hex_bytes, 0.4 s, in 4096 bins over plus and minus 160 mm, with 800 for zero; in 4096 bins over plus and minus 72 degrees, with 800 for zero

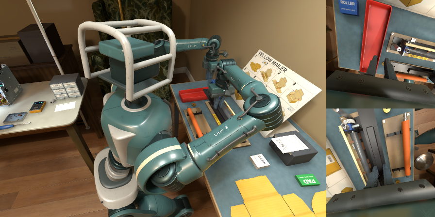R 254 552 647, 1 100 -1, -98 1 -18, 15. L 247 530 856, 0 100 0, 17 0 -98, 20. Base. Camera 679, -2 66 75, 100 3 0

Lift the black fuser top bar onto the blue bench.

7FA867C08800800800ECC800800800800800800D05800800800
